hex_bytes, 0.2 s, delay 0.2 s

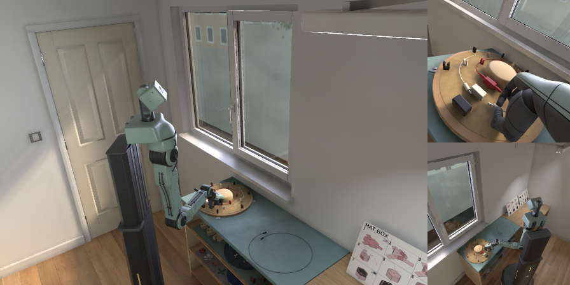R -84 1350 1917, -13 98 13, 66 -1 75, 0, tips 23 44 129, 25 65 131, 8 54 76, -13 52 67. Base. Camera 1381, -3 41 91, 100 6 0

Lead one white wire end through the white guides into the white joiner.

8267E78077657AA923FF5800800800800800800800800800800800800800800800
